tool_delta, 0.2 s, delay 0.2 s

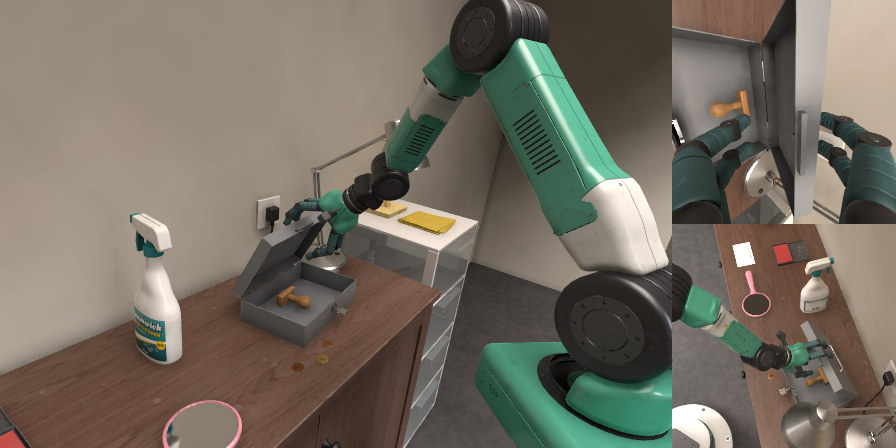R -37 347 846, -63 70 33, -62 -71 32, 74, tips 18 -45 146, 18 45 147, -18 45 146, -18 -45 146. Camera 534, 4 34 94, 99 -10 0

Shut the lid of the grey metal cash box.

R500430486490500500500t500500500i500500500m500500500r500500500
